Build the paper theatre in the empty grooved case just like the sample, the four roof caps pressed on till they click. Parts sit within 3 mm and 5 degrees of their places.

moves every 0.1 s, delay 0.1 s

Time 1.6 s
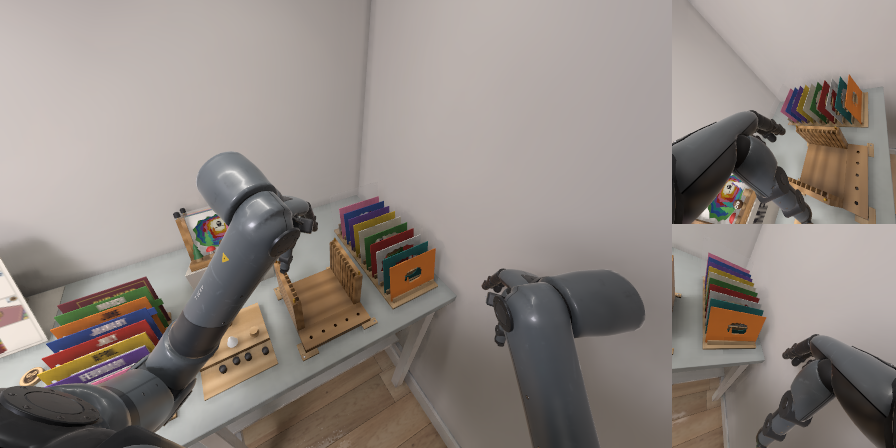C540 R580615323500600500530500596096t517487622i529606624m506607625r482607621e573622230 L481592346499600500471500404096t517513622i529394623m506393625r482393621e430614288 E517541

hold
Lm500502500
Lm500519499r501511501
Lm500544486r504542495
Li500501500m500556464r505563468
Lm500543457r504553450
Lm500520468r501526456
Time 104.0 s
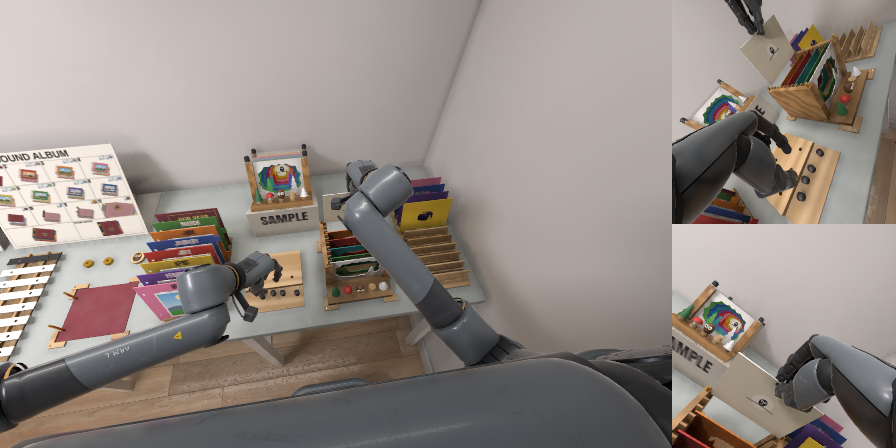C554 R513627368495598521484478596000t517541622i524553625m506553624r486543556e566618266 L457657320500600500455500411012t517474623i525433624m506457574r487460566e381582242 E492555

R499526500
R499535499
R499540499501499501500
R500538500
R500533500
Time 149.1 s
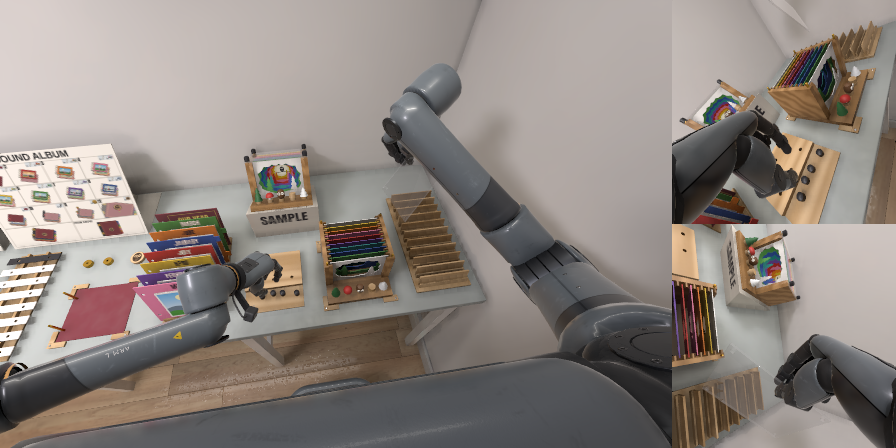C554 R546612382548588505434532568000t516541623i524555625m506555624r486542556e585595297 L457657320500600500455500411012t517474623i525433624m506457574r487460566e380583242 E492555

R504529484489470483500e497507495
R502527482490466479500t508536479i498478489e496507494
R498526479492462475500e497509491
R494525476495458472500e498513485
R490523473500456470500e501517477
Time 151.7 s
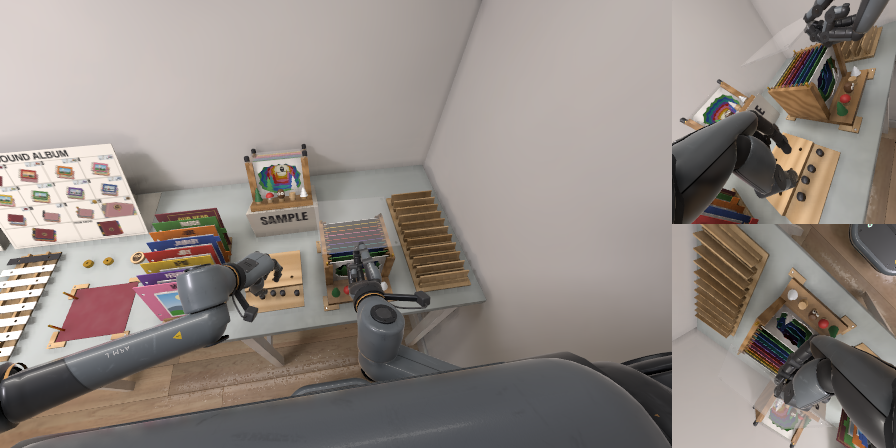C554 R517637333486491599499600509000t517540623i524554625m506553623r486542556e594609242 L457657320500600500455500411013t517474623i525433624m506457574r487460566e381582242 E492555

R501520502497501496500 L510515506500508500500t500499500i500502500m500500501r500500501
R501524503496502495500 L514522509500510500500t500492499i499507498m500500499r500500499
R500523503497501495500 L519529510501513500500t499504501i500497501m500500501r500500501
R500518502498501496500 L521533510501515499500i500497501
R501512501m500485492 L520532508501514499500
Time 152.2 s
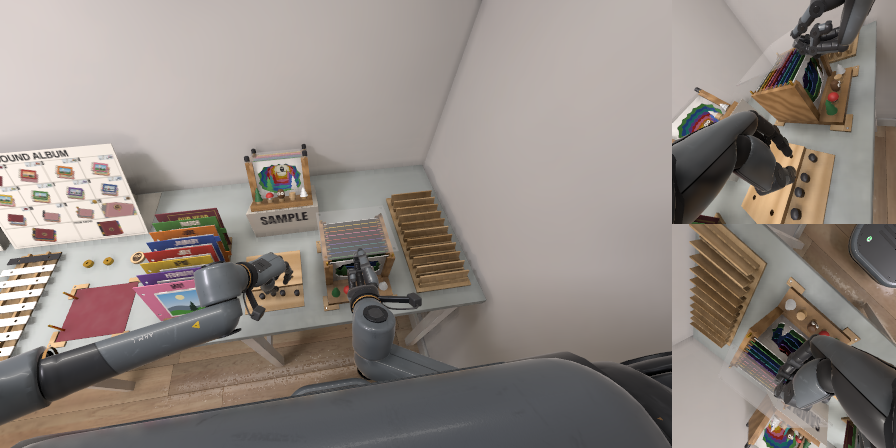C554 R517648334487497599507600504000t517540623i524554625m506553623r486542556e591611243 L463667323500600501442500419004t517468623i525439624m506457574r487460566e385587249 E492555

L515526506500512499500
R500501500500500500500 L509521503500509500500
L503517502
L500511500
R500499499500500500500 L500504499500500499500
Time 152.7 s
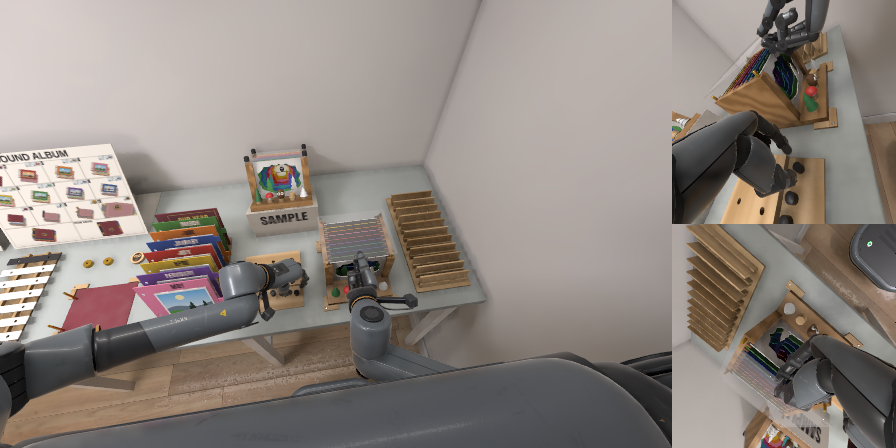C554 R517651334487498599509600503000t517540623i524555625m506553623r486542556e590612244 L470681326500600501427501431011t516473623i525435625m506457575r487460567e391592259 E492555

hold
hold
R501503501499500500500
R501505501498500500500
R501505500
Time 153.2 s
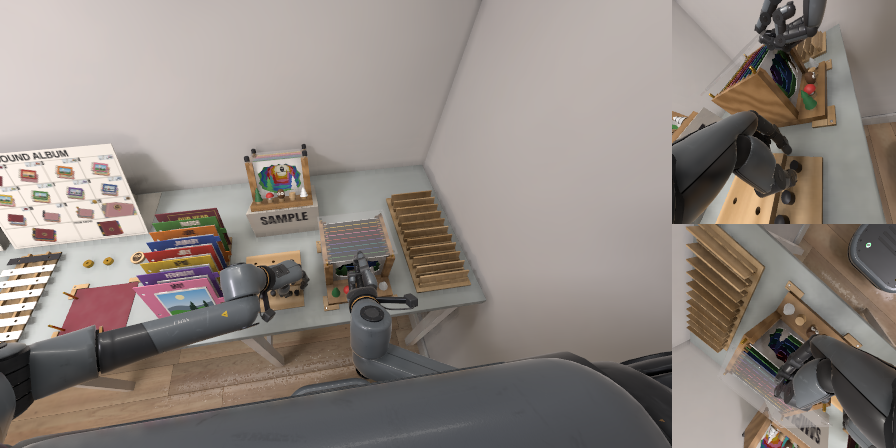C554 R518652334488499599509600502000t517540623i524555625m506553623r486542556e590612244 L470682326501600501427501432011t516473623i525435625m506457575r487460567e392592259 E492555

R500506500499500500500
R500506500
R500505500
R500503500501500500500
hold
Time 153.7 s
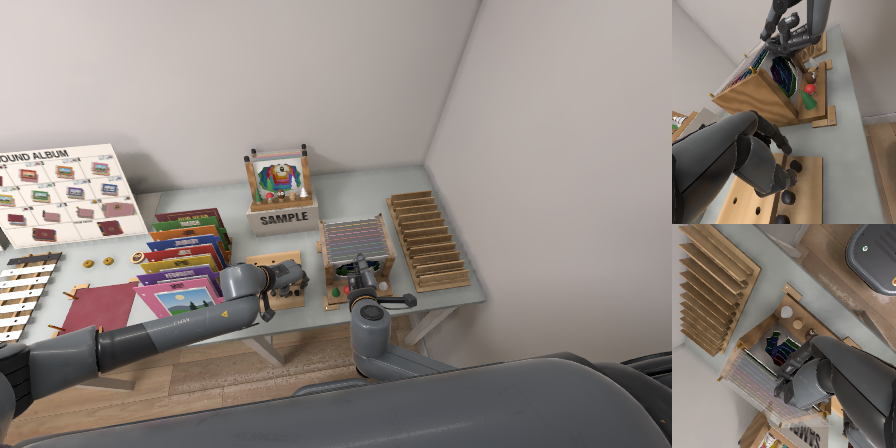C554 R518655335488502599509600500000t517540623i524555625m506553623r486542556e590612244 L470682326501600501427501431011t516473623i525435625m506457575r487460567e392592259 E492555

hold
L500504500
L500508500500501501500
L500510500
L500508501
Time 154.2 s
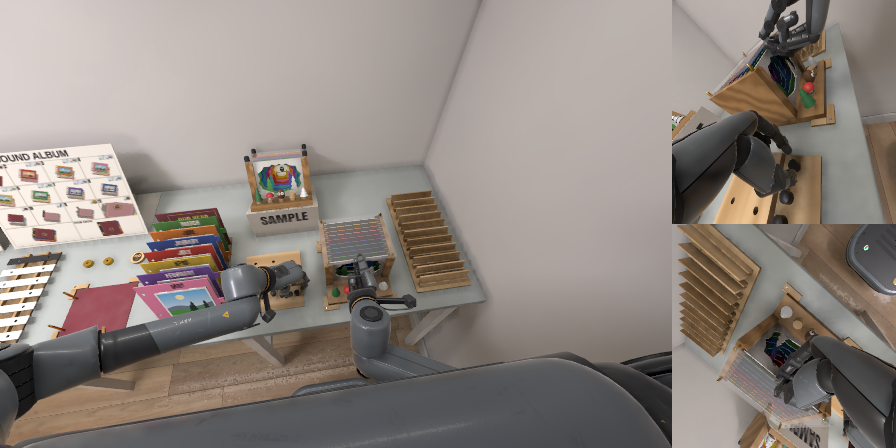C554 R518655335488501599509600500000t517540623i524555625m506553623r486542556e590612244 L470684326501600501427501432011t516473623i525435625m506457575r487460567e392593259 E492555

L500505500
hold
Rt506537479i498477488
hold
Rt504529486i499483492m500488494 Lt501497500i500502500
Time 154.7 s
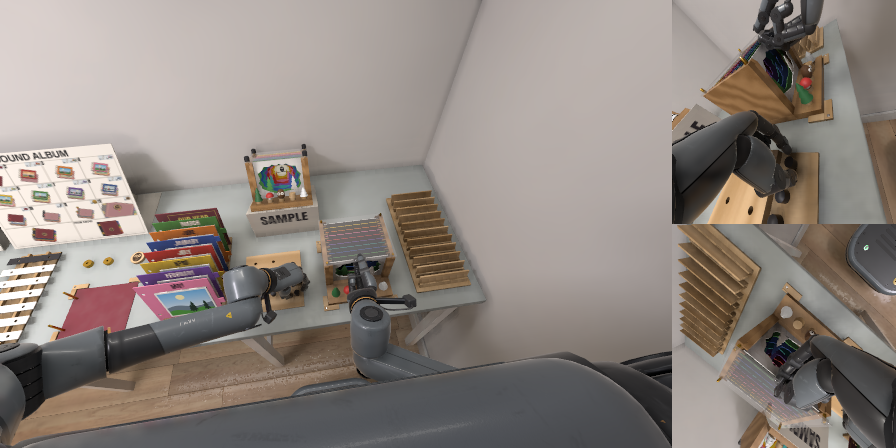C554 R518655335488501599509600500000t517540623i524554625m506553623r486542556e590612244 L470686327500600501427501432011t516473623i525435625m506457575r487460567e394594259 E492555

Rt501510496i500494498m500496498 Lt500495500i499505500
R500499499t500499500i500501500m500501500 L500501500
Ri500502500 Lt500496500i500505500
Rt500499500i500502500m500502500 Lt500496500i499505500
R501500498t500499500i500502500m500502500 Lt501499500i500502500
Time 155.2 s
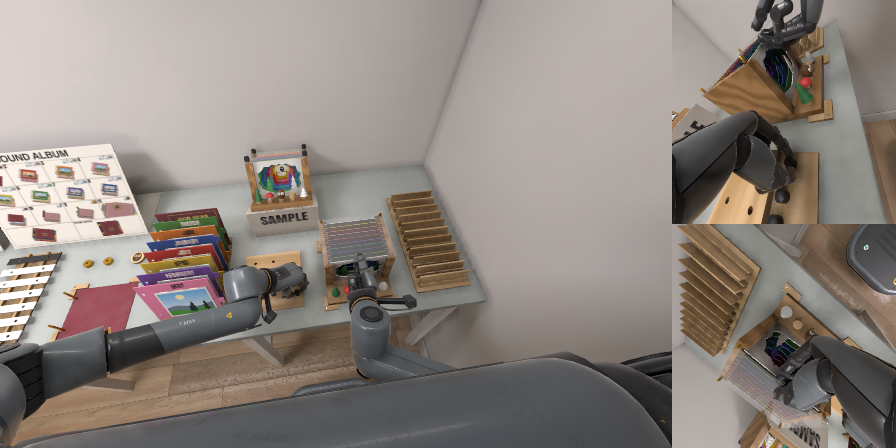C554 R518655334488501599509600500001t517537624i524556625m506555624r486542556e590612244 L470686327500600501427501432004t517469623i525439625m506457575r487460567e394594259 E492555

R501500495t500495499i501506500m500506500r500499502 L500499500t501495499i500506498m500500498r500500499
R502499490t500494500i501507500m500508501r500499505 L499492500t501491497i499510496m500500497r500500497
R504496485t500495500m500508500r500499505 L500484502t501489496i499511495
R510490481i500503499m500504500r500499505 L502476510500497500500t501487496i499512496m500500497r500500497e494489508
R516484482500502502500i500501500m500501500r500499505 L504471519500494500500i499511496m500500497r500500497e497490511
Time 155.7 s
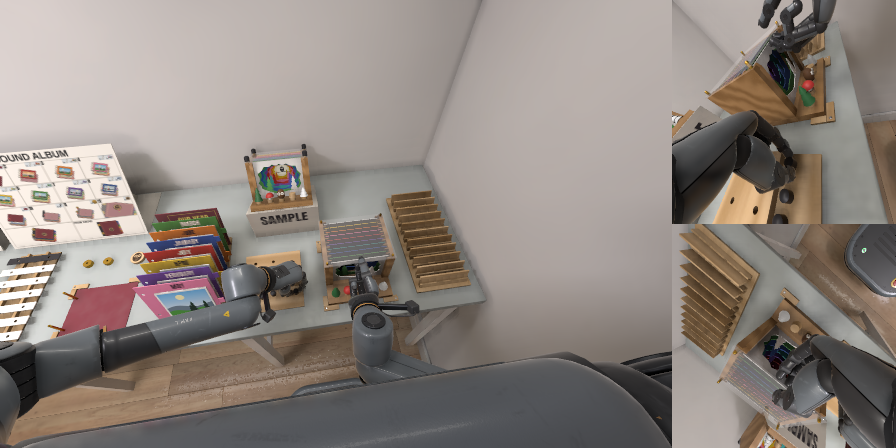C554 R519654330487501599509600500015t516532623i525564625m506563624r487541560e591611241 L470683327500600501427501432002t516468623i525441625m506457572r487460564e392593259 E492555

R520485489500506506500i500499500m500498500r500499505 L506468527500491500500t503488497m500500497r500500497e501492513
R522490498499510510500i500498500 L508466531499489500500m500500497r500500497
R521494504499512512500m500498500 L510464534500488500500
R519497507499513513500 L512465534500487500500m500500497r500500497
R519497508499513513500 L515466533500486500500
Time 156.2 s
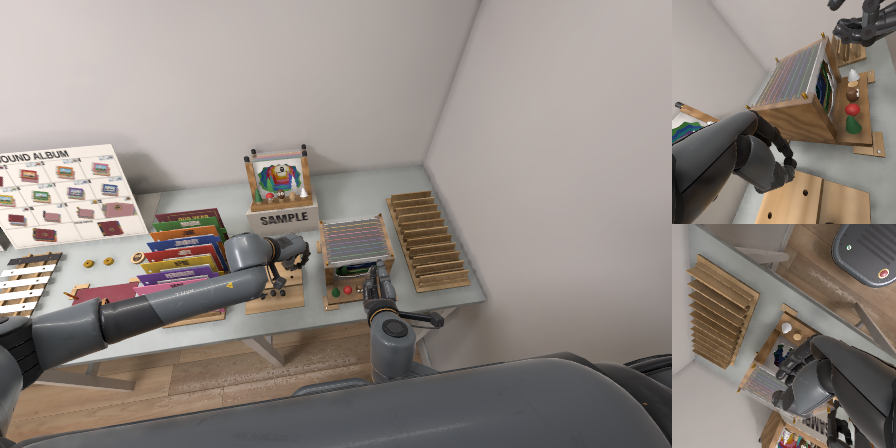C554 R529648326500501600496600499015t516531623i525563624m506563624r487540566e598605234 L473666341500600501439501421002t515467623i525441625m506456568r487460560e393589267 E492555

R519497507499513512500 L516467532500485500500m500500497r500499498
R519496507499513512500 L518470530500485500500
R519496508499513513500 L518474528500484500500
R519497508499513513500 L517479525500483501500t504489497m500499498r500499499
R519497508499513512500 L515485522500484501500
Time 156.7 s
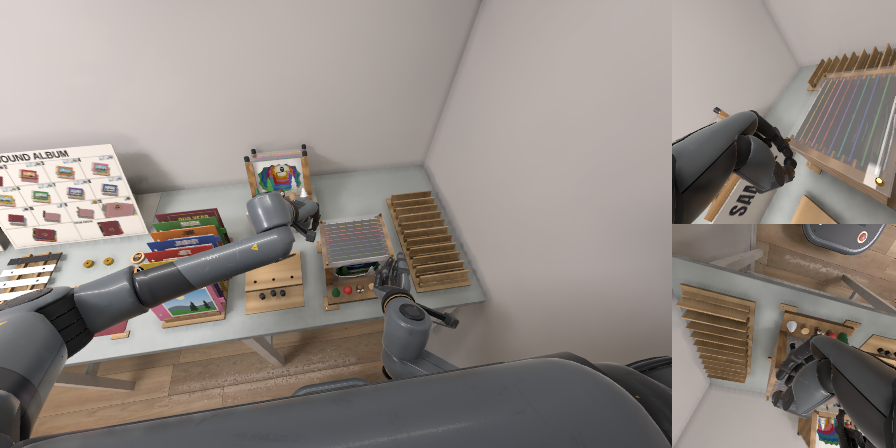C554 R540646330523506597472596501015t516531623i525563624m506562624r487540566e597604230 L482649358501600500464501407002t515467623i525441625m506456565r487459558e403591277 E492555

R519496508499512512500 L512491517501485500500e521503514
R518496508499512512500 L508497512501488500500
R518496507499513512500 L504505506500492501500
R518496507499513512500 L501510503
R519496508499512512500e494502494 L500509501501499500500
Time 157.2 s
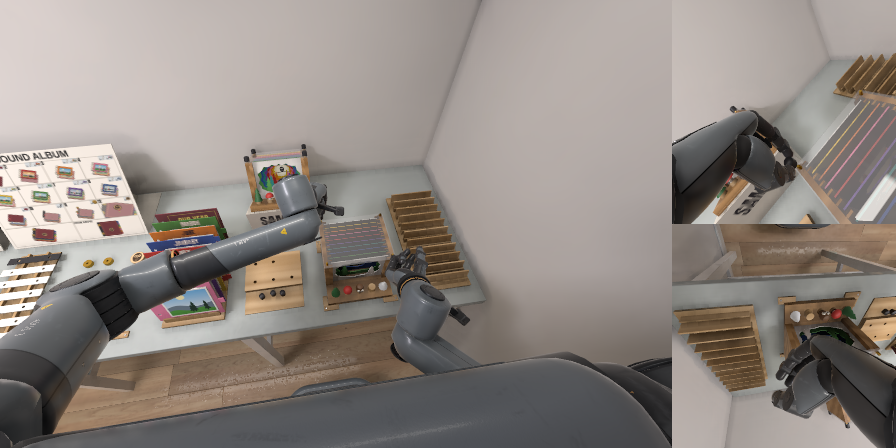C554 R551645334543515589452587508015t516531623i525563624m506562624r487540566e596604227 L487646366500600500488500401002t516467623i525441625m506455563r487458557e414593284 E492555

R519496508499512513500
R520497506499513513500
R521499504499513512500 L500500500
R523502500499513512500
R524506495499512512500
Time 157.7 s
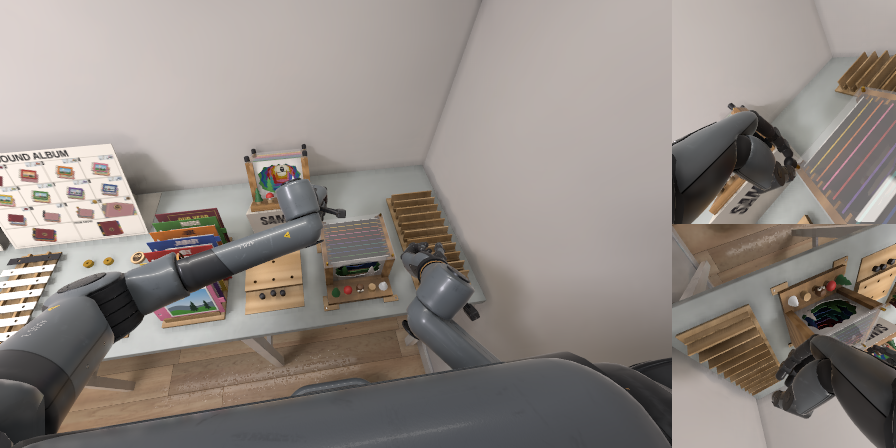C554 R562644337557529577436574520015t516531623i525563624m506562624r487540566e594605224 L487648367500600501489501401002t516467623i525441625m506455563r487458557e415594283 E492555

R525514484499510510500
R526522473499508508500
R522528464499505504500
R517530461500502501500e487482461
R514528463e484484465
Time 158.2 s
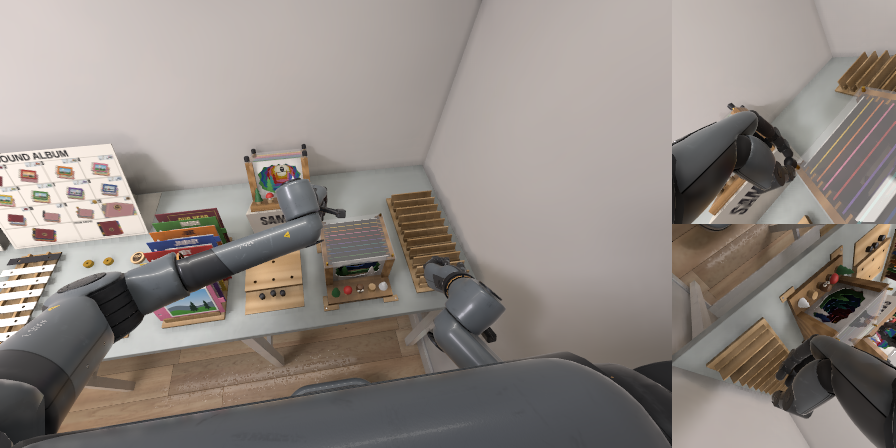C554 R576653326564540566429563530015t516531623i525563624m506562624r487540566e592599210 L487648367500600501489501401002t516467623i525441625m506455563r487458557e415594283 E492555

R512524468e484486472
R509519476e487490480
R506514483e490494487
R503508491e494497493
Re498499498
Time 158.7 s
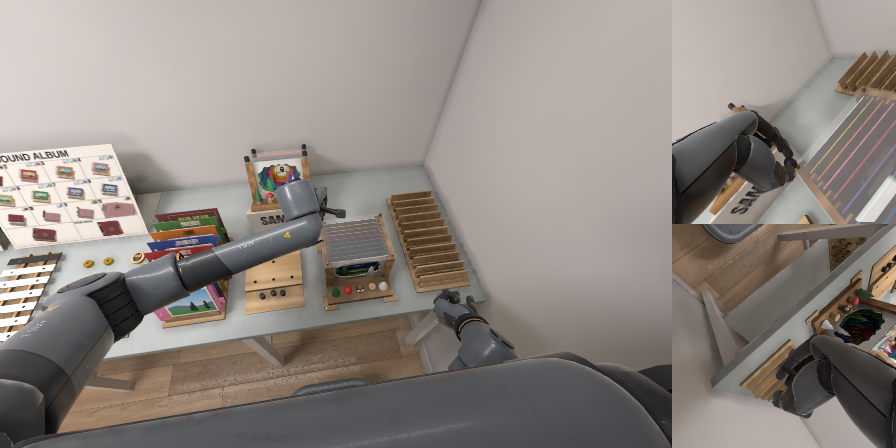C554 R582665311564540566429563531015t516531623i525563624m506562624r487540566e585592197 L487648367500600501489501401002t516467623i525441625m506455563r487458557e415594283 E492555

hold
hold
L500503500500500499500
L499506500500500498500
L499506501
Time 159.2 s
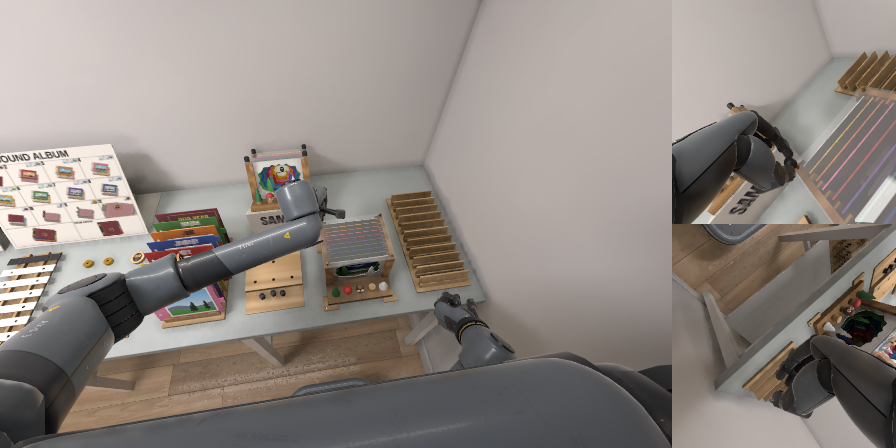C554 R582666310564540566429563531015t516531623i525563624m506562624r487540566e584592196 L487649367501600501489501401002t516467623i525441625m506455563r487458557e415594283 E492555

L499505501
L500505500
L500505500
L500503500
hold
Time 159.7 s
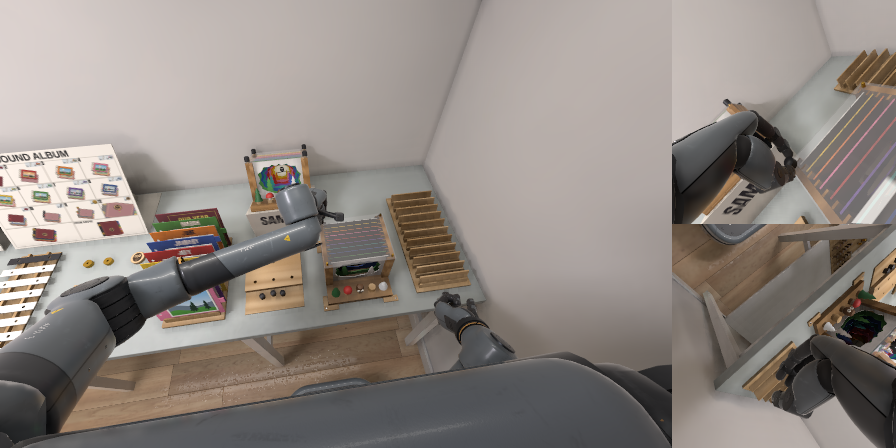C554 R582666310564540566429563531015t516531623i525563624m506562624r487540566e585592196 L487652367502600501489501401002t516467623i525441625m506455563r487458557e415595282 E492555

hold
Lt502491498i499509497r500499500
L500499500t501497499i500503499
Lt500501500i500499500r500501500
Lt500501500i500499500r500501500
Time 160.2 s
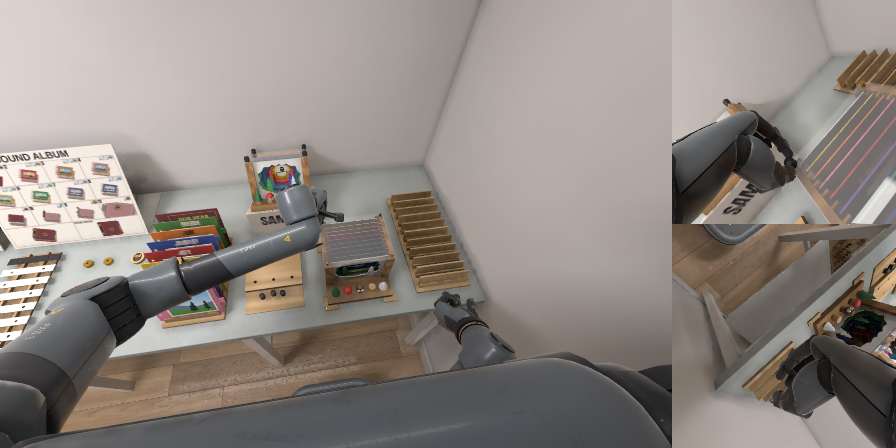C554 R582666310564540566429563531015t516531623i525563624m506562624r487540566e585592196 L487652367502600501489501401003t516468623i525441625m506455563r486457557e415595282 E492555

Lt500502500i500498500
Lt500502500i500498500
Lt500504500i500496500
L500499500m500501502r500500502
L500493500t501502500i500497500m500500506r500501505
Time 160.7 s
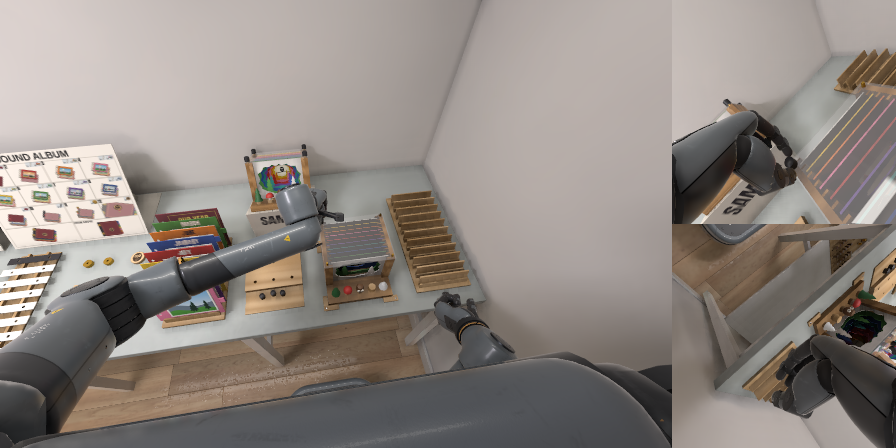C554 R582666310564540566429563531015t516531623i525563624m506562624r487540566e585592196 L487652367502600501489501401009t516471623i525437625m506455563r487458557e415595282 E492555

L500486498m500499507r500501505
L497488491m500500506r500501506
L495495485499500502500m500500505r500501505
L496503488m500501505r500500504
L498509495
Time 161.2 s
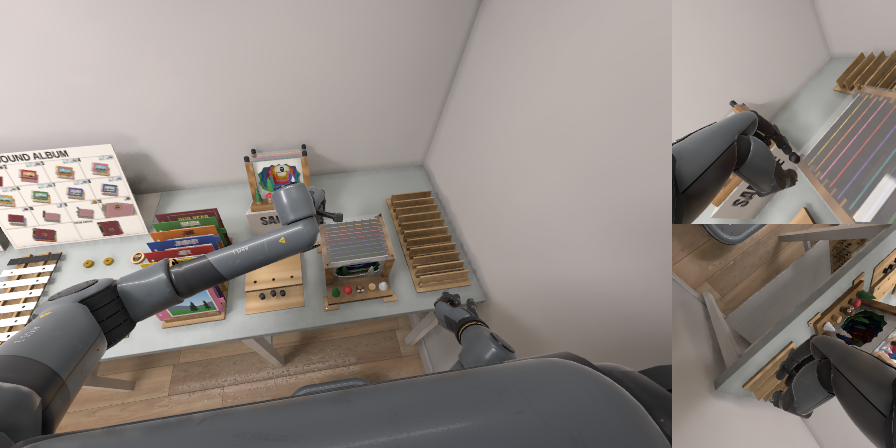C554 R582666310564540566429563531015t516531623i525563624m506562624r487540566e585592197 L486647363500600501489501401011t517473623i525435625m506456572r487460565e413595281 E492555

L500511499
L500513499
hold
Li500497501
hold
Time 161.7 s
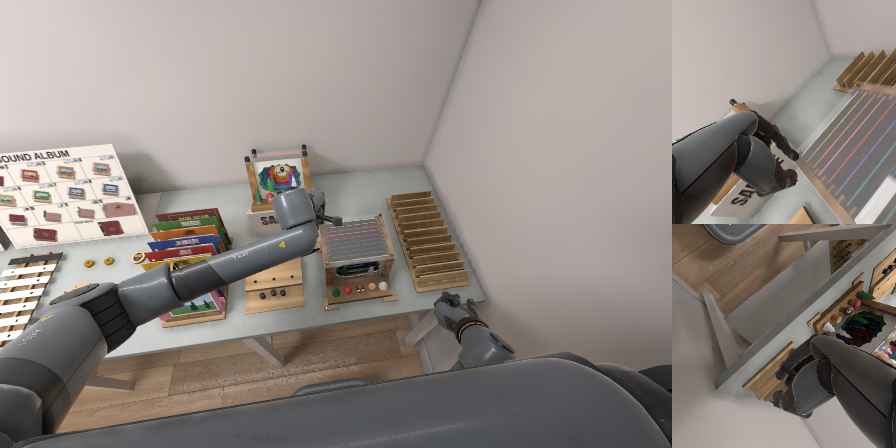C554 R582666311564540566429563531015t516531623i525563624m506562624r487540566e585592197 L486649363501600503489503401010t517473623i525436624m506456575r487460566e413596281 E492555

Li500497501
L499510498i500496501
L499503498
L499496498498498501500i500496502
L496493498499493500500e498499501
L493493496500489499500i500500501
L490497492500485499500i500502499
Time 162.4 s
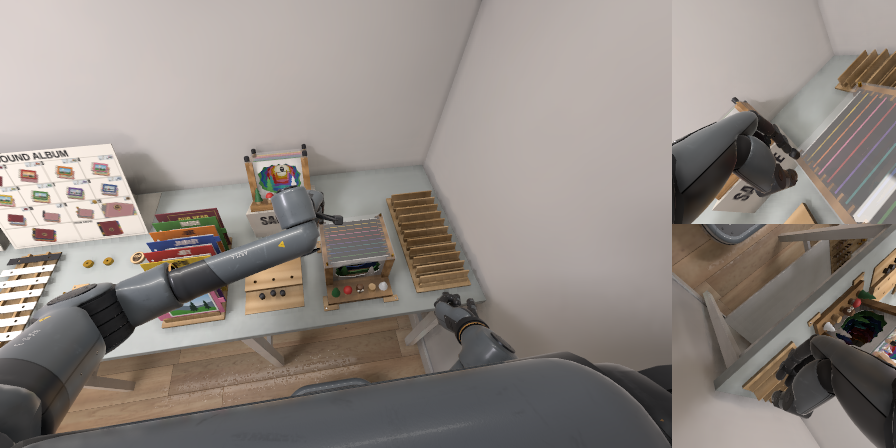C554 R582665310564540565429563531015t516531623i525563624m506562624r487540566e585592196 L485647362501600501493501400012t517473623i525432626m506456575r487460566e412596279 E492555

R500499499 L489500490501483498500
L487504488501482498500i500502499
L485506487500482499500
L483508485500483499500
L483509483501483499500
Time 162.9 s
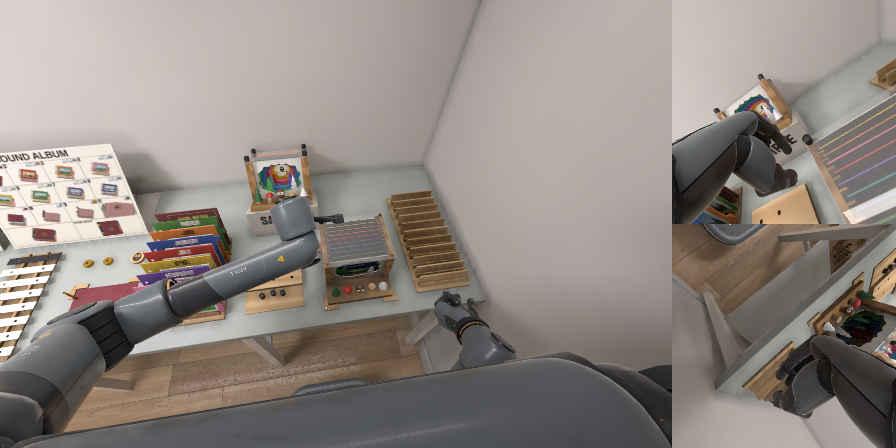C554 R582665310564540566429563531015t516531623i525563624m506562624r487540566e585592196 L478647356503600503524502403011t517473623i525434625m506456575r487460566e412600274 E492555

L481511482501483498500e496508482
L480513481501483498500e496507482
L479514480501483499500e497508480
L479515479500482499500e498509479
L479516479500482498500
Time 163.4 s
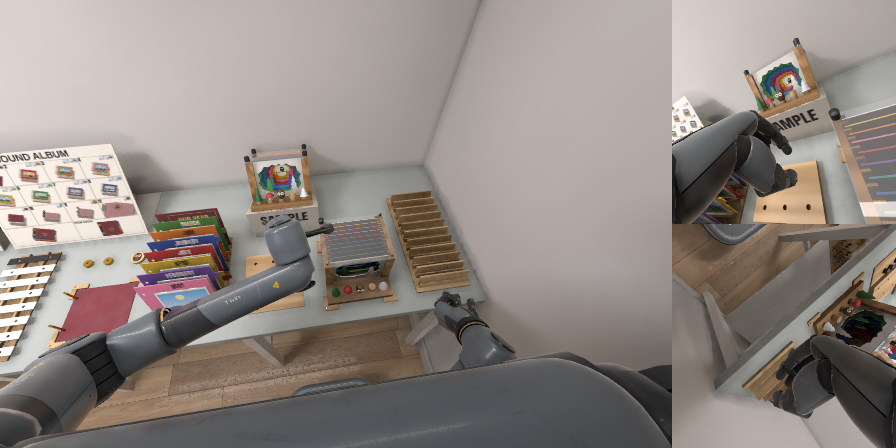C554 R582665310564540566429563531015t516531623i525563624m506562624r487540566e585592196 L468654346505600507554503416011t517473623i525435625m506456575r487460566e410606263 E492555

L480517479501483498500
L480517479501483499500
L480517479500482499500
L481518480500482499500
L482518481501483499500e501505483
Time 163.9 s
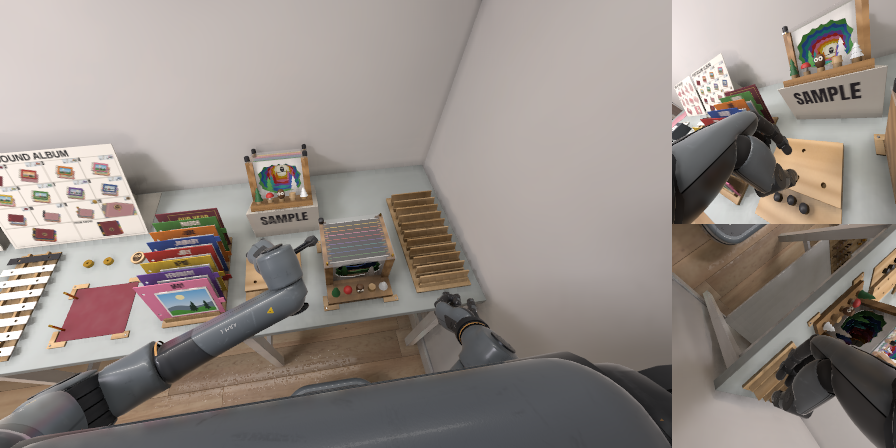C554 R582665310564540566429563531015t516531623i525563624m506562624r487540566e585592196 L457663335506599510578501438011t517473623i525435625m506456575r487460566e410610251 E492555

L484519481501483498500
L484519482501482498500
L486518485501483498500
L488517486500483499500
L491515489500484499500
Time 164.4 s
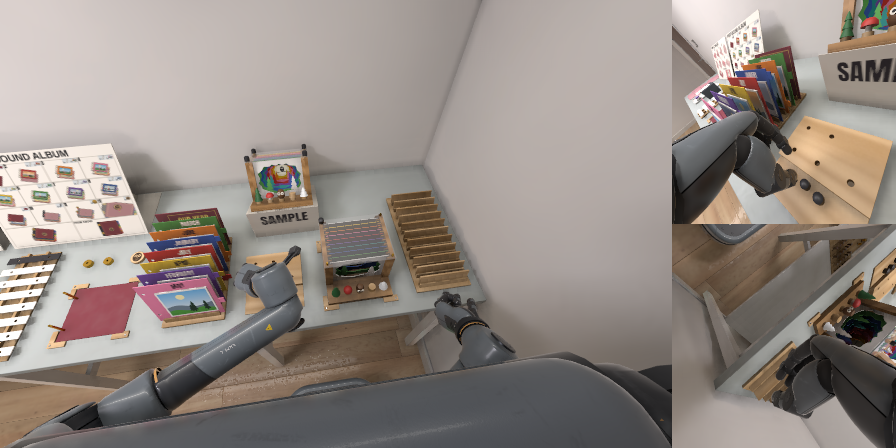C554 R582665310564540566429563531015t516531623i525563624m506562624r487540566e585592196 L448672326506599514594499466011t517473623i525435625m506456575r487460566e412613242 E492555

L493514492501486499500
L496515495501491499500e506502498
L498514497500495499500e504501501
L499509498e502501501
L499503499500499500500
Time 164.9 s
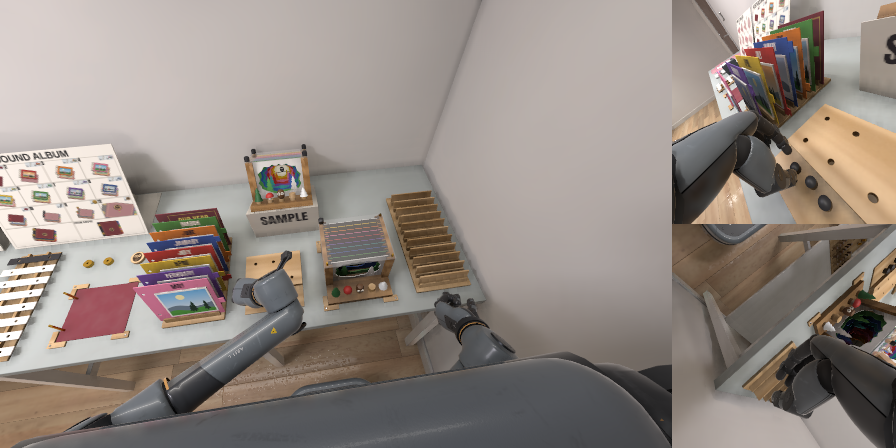C554 R582665310564540566429563531015t516531623i525563624m506562624r487540566e585592196 L445681322505599516599497487011t517473623i525435625m506456575r487460566e416615239 E492555

hold
L500500500
hold
hold
L500505501
L500510501
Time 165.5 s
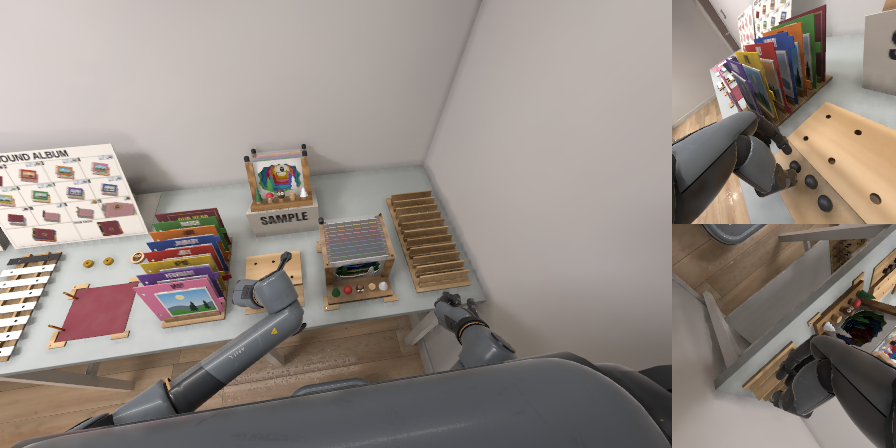C554 R582665310564540566429563531015t516531623i525563624m506562624r487540566e585592196 L445681321505599516599497488011t517473623i525435625m506456575r487460566e417615239 E492555

L500511500
L500509500501500500500
L500505500
L500502500
hold
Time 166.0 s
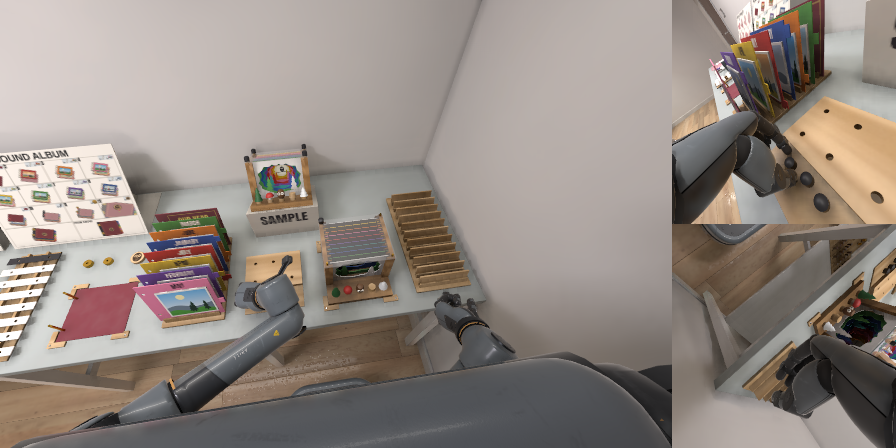C554 R582665310564540566429563531015t516531623i525563624m506562624r487540566e585592196 L445686322505598517599497488011t517473623i525435625m506456575r487460566e418616239 E492555

hold
L500501500t500498500i500503500
Lt500496500i499505500
Lt500496500
Lt500496500i499505500
Lt500496500i499505500
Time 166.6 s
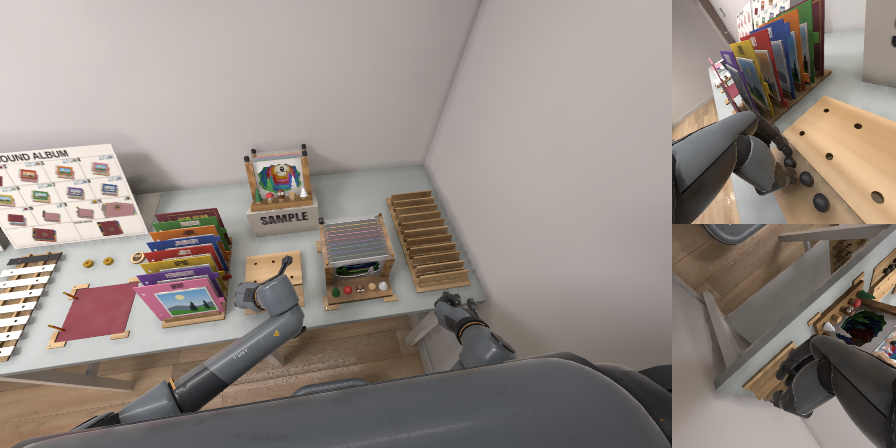C554 R582665310564540566429563531015t516531623i525563624m506562624r487540566e585592196 L445686322505598517599497488006t517470623i525439625m506456575r487460566e418616239 E492555

L501499500t500499500i500502500
L501491500t501496499i500505498m500500499r500500499
L502483501500502500500t501491497i499509496m500500497r500500497
L506476506500507501500t502488496i499511495
L512472511500512501500i499510496m500500497r500500497e491495510
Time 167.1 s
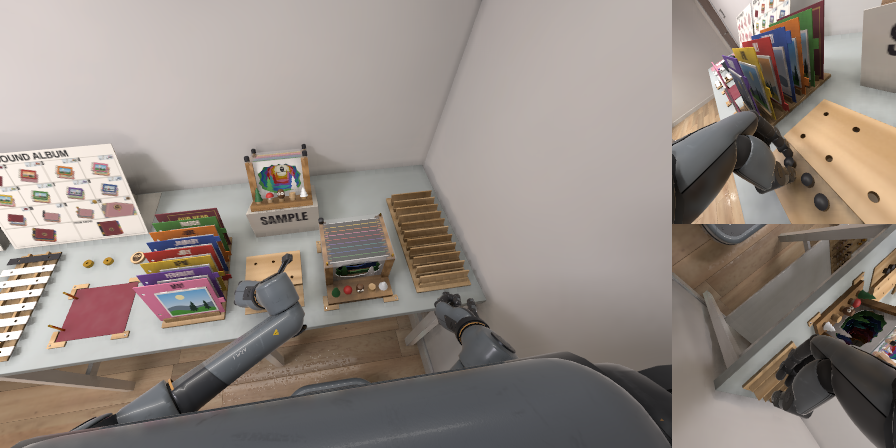C554 R582665310564540566429563531015t516531623i525563624m506562624r487540566e585592196 L445683322505598517599497487003t516468623i525441625m506456574r487459565e417616239 E492555

L518470516500516500500t503488497i499511496m500500497r500500497
L522470518499518500500t503489497m500500497
L525471519500518500500m500500497r500500497
L528473519500518500500
L531475520500518500500m500500497r500499497e502495524
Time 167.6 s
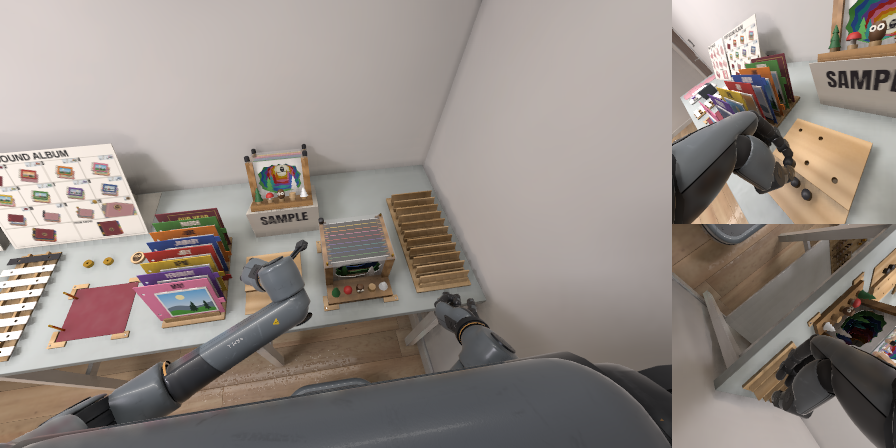C554 R582665310564540566429563531015t516531623i525563624m506562624r487540566e585592196 L455667330509599515591498459002t516467623i525441624m506456569r487459561e414613246 E492555

L533476521500518499500e504495527
L534478522500518499500e507495527
L536478522500518500500m500500497r500499498e510495527
L537480522500518500500e512493528
L538483521499518499500e512493528
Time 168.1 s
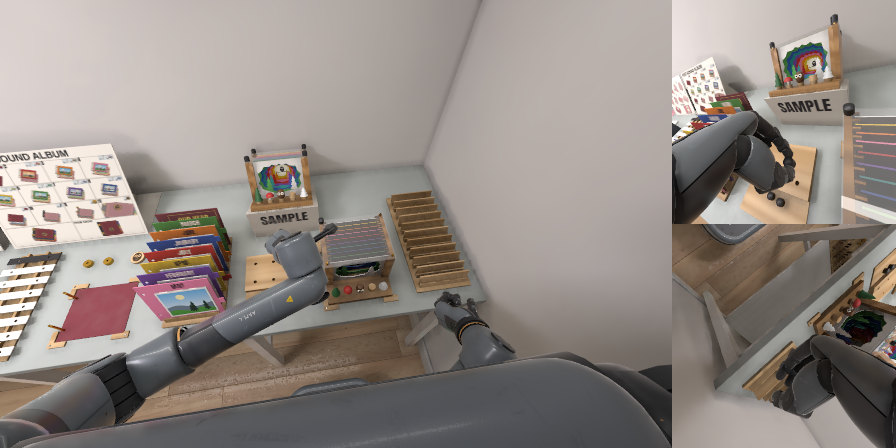C554 R582665310564540566429563531015t516531623i525563624m506562624r487540566e585592196 L473654341513599510573498432002t516467623i525441624m506456566r487458558e417611260 E492555

L538485521500518499500e514492527
L538486522500518499500e515491526
L538487522500518499500e516489526
L538489521500518500500
L538490520500518499500
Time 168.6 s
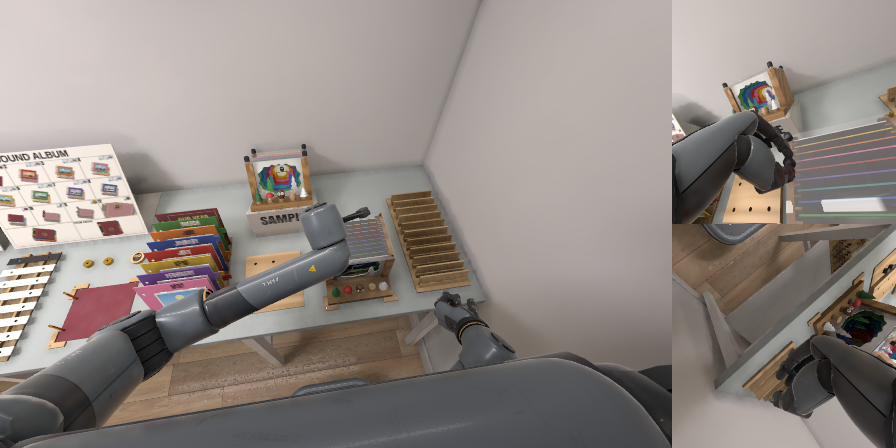C554 R582665310564540566429563531015t516531623i525563624m506562624r487540566e585592196 L494647353516599504546496411002t516467623i525441624m506456564r486458556e425606274 E492555

L537492519500518499500
L535494519501518499500
L533496519501518499500
L531498519500518499500e516484519
L529499518500518499500e516483518
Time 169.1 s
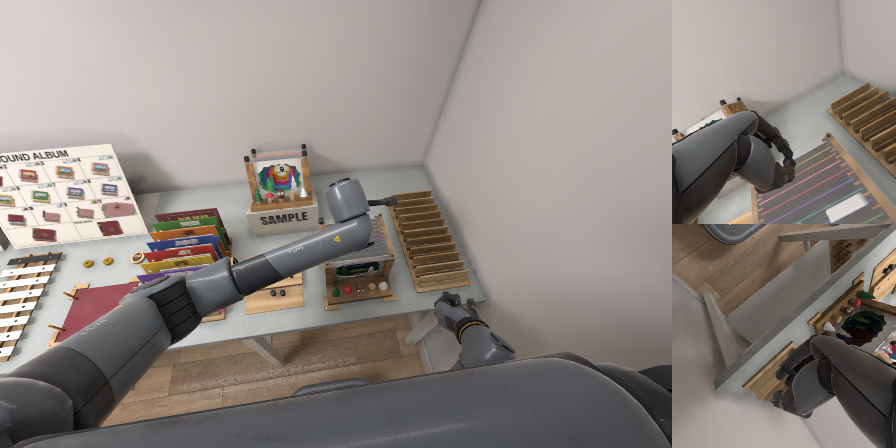C554 R582665310564540566429563531015t516531623i525563624m506562624r487540566e585592196 L514643363516599499514496401002t516467623i525441624m506456564r486458556e435599286 E492555

L527501516500518499500e516485515
L524503514500517499500
L520504513501516499500
L516505511501514499500
L510509507500509499500
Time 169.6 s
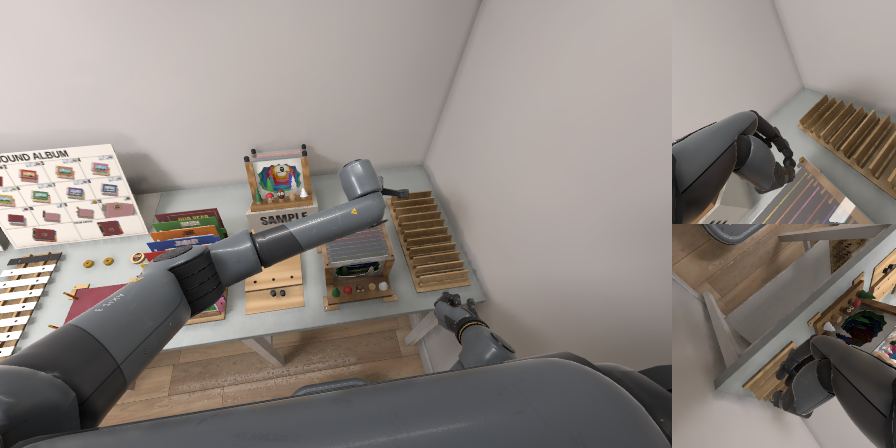C554 R582665310564540566429563531015t516531623i525563624m506562624r487540566e584592196 L528644371515599493481496402002t516467623i525441624m506456564r486458556e445591294 E492555

L504512504500505500500t504489497m500499500r500499500
L501509502
hold
L500501500500500499500
L500501500
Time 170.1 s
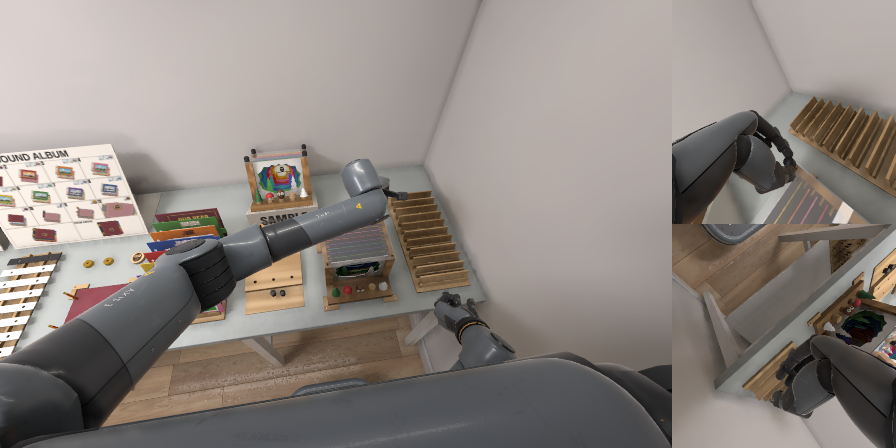C554 R582665310564540566429563531015t516531623i525563624m506562624r487540566e585592196 L531648374514599491471496404002t516467623i525441624m506455564r486457556e449590295 E492555

hold
hold
hold
L500503500500500502500
L500506500500500503500
L500506500
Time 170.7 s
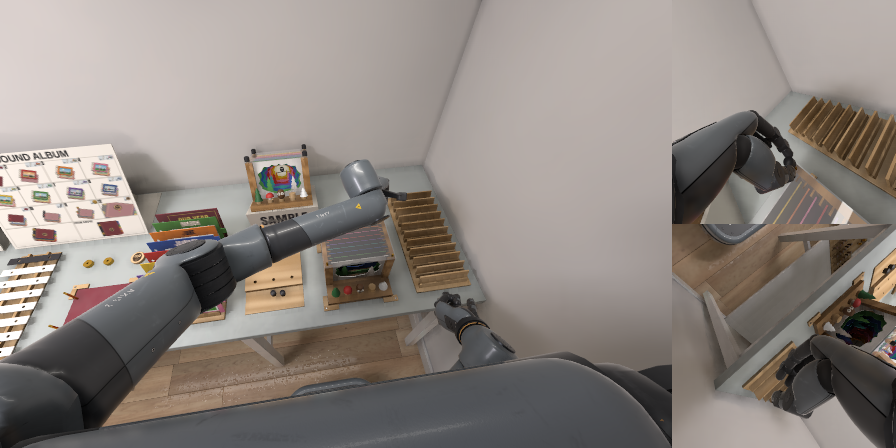C554 R582665310564540566429563531015t516531623i525563624m506562624r487540566e585592196 L531649374514599491471496404002t516467623i525441625m506455564r486457556e449590295 E492555

L500505500500500501500
L500506500
L500505500
L500504499
hold
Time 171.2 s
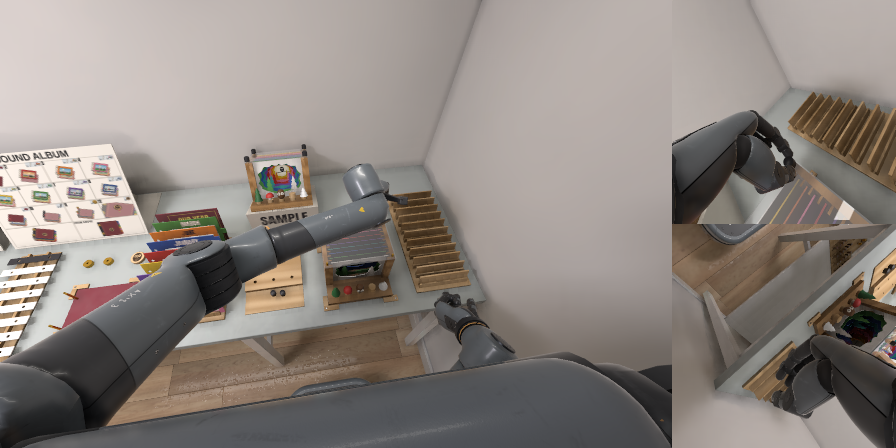C554 R582665310564540566429563531015t516531623i525563624m506562624r487540566e585592196 L531652374512599491471495404002t516467623i525441625m506455564r486457556e451590295 E492555

L500500500
hold
Lt502491498i499509497
Lt501497499i500503499
L499499500t500501500i500499500
Lt500501500i500499500
Lt500502500i500498500
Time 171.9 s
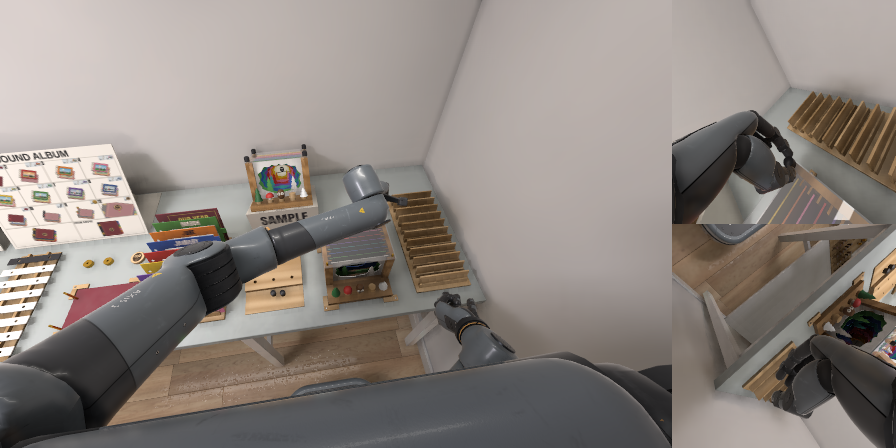C554 R582665310564540566429563531015t516531623i525563624m506562624r487540566e585592196 L531652374512599491471495404004t516468623i525440625m506455564r486457556e451590295 E492555

Lt500502500i500498500
Lt500504500i500497500
Lt500502500i500497500m500500502r500501502
L500498500i500497500m500501506r500501505
L500492500t501501500m500500506r500501505
